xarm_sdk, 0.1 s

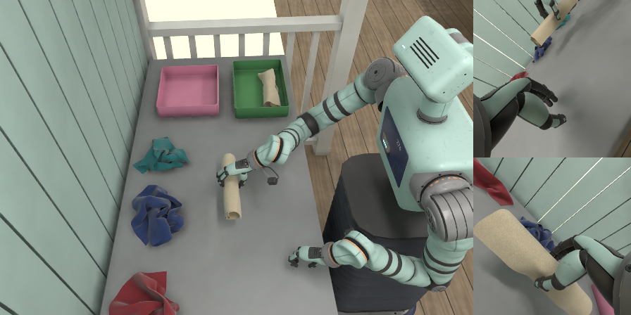R 548 -40 107, 26 0 -97, 97 0 26, 41, tips 13 9 105, 17 62 105, 3 63 106. L 339 201 37, 8 -2 -100, -96 26 -9, 27, tips 13 -20 104, 18 -59 106, 3 -60 105. Base. Camera 524 663 1067, 0 -65 -76, -100 2 -2
right.set_servo_cartesian([548.1, -39.9, 107.0, 164.9, -0.2, 89.8])
right.set_gripper_position(436)
right.move_thumb(12.9, 8.6, 104.8)
right.move_index(17.1, 62.2, 105.3)
right.move_middle(3.0, 62.9, 105.9)
left.set_servo_cartesian([339.2, 200.6, 37.1, -175.1, -0.1, -105.1])
left.set_gripper_position(289)
left.move_thumb(13.0, -19.5, 104.4)
left.move_index(17.9, -59.4, 105.6)
left.move_middle(3.3, -59.7, 105.1)
base.move(0.0, 0.0, 0.0)

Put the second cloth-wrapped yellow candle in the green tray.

right.set_servo_cartesian([547.3, -39.5, 108.2, 164.9, -0.2, 89.9])
right.set_gripper_position(283)
right.move_thumb(14.4, 33.3, 100.8)
right.move_index(17.6, 49.4, 102.9)
right.move_middle(3.3, 55.4, 103.7)
left.set_servo_cartesian([338.5, 200.9, 37.3, -175.0, -0.1, -105.1])
left.set_gripper_position(291)
left.move_index(17.9, -59.2, 105.4)
left.move_middle(3.5, -59.5, 105.1)
base.move(2.0, -9.2, 0.0)
